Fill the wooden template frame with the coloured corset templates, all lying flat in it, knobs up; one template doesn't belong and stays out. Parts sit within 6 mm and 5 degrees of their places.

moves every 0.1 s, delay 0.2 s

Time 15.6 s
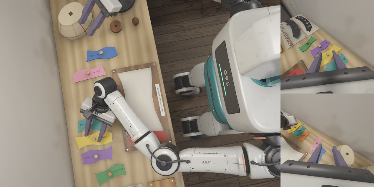C581 R447711342446574461441500581046e533703407 L451746242473573438409500541046e519692228

hold
L498506497
L497513493e499498498
L497517492e499496497
L496516493500500500488e500496498
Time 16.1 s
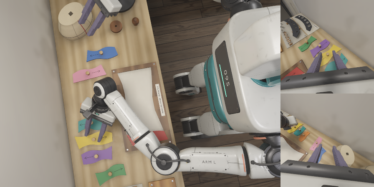C581 R447711342446574461441500581046e533703407 L450748242473573438409500541046e519692228

L498513495e500498499
L499509497e500499499
hold
L499501500
hold
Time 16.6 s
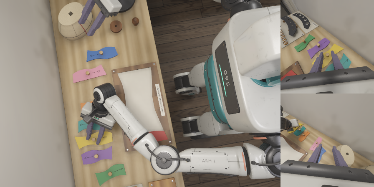C581 R447711342446574461441500581046e533703407 L449755239473573438409500541034e518691227

L500500500500500500466
hold
hold
hold
hold
